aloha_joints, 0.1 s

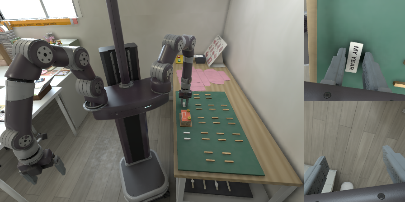R joints 38 12 40 95 0 33 -38, 340 -410 1034, 0 0 -100, 0 100 0, 94. L joints 121 40 50 90 -4 0 -142, -93 441 831, 0 0 -100, 42 91 0, 31. Torso joints 816. Base. Camera 792 -99 1621, -77 23 -59, 33 94 -5
[2.114, 0.704, 0.866, 1.577, -0.074, -0.003, -2.476, 0.33, 0.670, 0.215, 0.691, 1.656, 0.000, 0.581, -0.669, 1.00, 0.816, 0.000, 0.000, 0.000]

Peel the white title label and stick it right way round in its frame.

[2.110, 0.661, 0.937, 1.533, -0.056, 0.005, -2.489, 0.21, 0.669, 0.215, 0.691, 1.655, -0.001, 0.581, -0.669, 1.00, 0.816, 0.000, 0.000, 0.000]
